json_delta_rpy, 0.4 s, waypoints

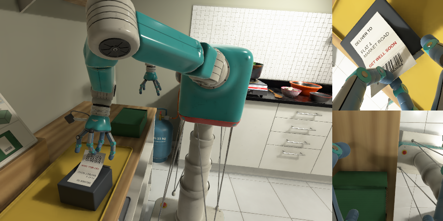R 350 -226 972, 0 0 -100, -79 61 0, 126, tips 0 -64 121, 84 0 118, 0 84 118, -70 0 119. L 363 408 930, 1 38 -92, 100 -2 0, 106, tips 0 60 123, -1 0 117, 0 -59 123, -8 0 123. Base. Camera 59 871 1303, 15 -92 -37, -98 -19 7

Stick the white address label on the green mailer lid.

{"right": {"position": {"x": 0.3, "y": 0.1, "z": -0.4}, "thumb": {"thumb_x": 0.0, "thumb_y": -0.4, "thumb_z": 0.2}, "index": {"index_x": -0.5, "index_y": 0.0, "index_z": 0.5}, "middle": {"middle_x": 0.0, "middle_y": 0.3, "middle_z": -0.2}, "ring": {"ring_x": -0.4, "ring_y": 0.0, "ring_z": 0.5}}, "left": {"position": {"x": 0.0, "y": 24.8, "z": 39.6}, "rotation": {"roll": 0.1, "pitch": 0.1, "yaw": 0.0}, "thumb": {"thumb_x": 0.0, "thumb_y": 0.1, "thumb_z": 0.0}, "index": {"index_x": -7.8, "index_y": 0.0, "index_z": -6.8}, "middle": {"middle_x": 0.0, "middle_y": -0.3, "middle_z": 0.4}, "ring": {"ring_x": 3.0, "ring_y": 0.0, "ring_z": -1.0}}}
